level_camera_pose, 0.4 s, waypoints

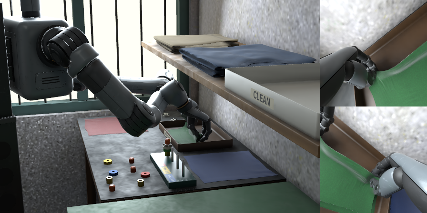R 140 598 1791, 0 100 0, 97 1 25, 0, tips 19 50 117, 25 62 125, 6 60 126, -13 51 121. L 114 600 1974, -1 100 -1, -97 -1 -25, 0, tips 18 -54 117, 25 -62 124, 6 -62 123, -14 -57 121. Base. Camera 633, 0 26 97, 100 1 0
R535650698500600500597501525000t500500500i500500500m500500500r500500500 L529650744499600499403499475000t500500500i500500500m500500500r500500500 B500500500

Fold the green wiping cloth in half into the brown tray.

R537651698500600500597500525000t504526484i497469485m500483492r500501500 L531651744499600499403499475000t506474481i498527488m500511495
